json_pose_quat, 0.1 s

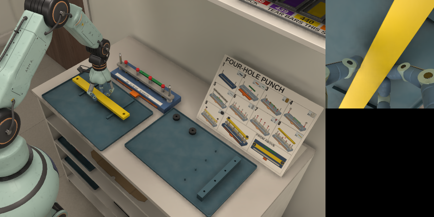R 469 161 41, -10 -1 -100, 100 -1 -10, 27, tips 0 -34 146, 11 12 142, -8 13 142. Base. Camera -128 -815 1125, 49 48 -73, 70 -71 0
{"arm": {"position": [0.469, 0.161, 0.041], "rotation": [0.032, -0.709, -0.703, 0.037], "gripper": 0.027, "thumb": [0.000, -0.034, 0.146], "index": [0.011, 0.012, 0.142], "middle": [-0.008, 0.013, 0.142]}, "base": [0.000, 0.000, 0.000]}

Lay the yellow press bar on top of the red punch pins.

{"arm": {"position": [0.491, 0.152, 0.072], "gripper": 0.013, "thumb": [0.000, -0.012, 0.138], "index": [0.002, 0.001, 0.136], "middle": [0.001, -0.001, 0.134]}}
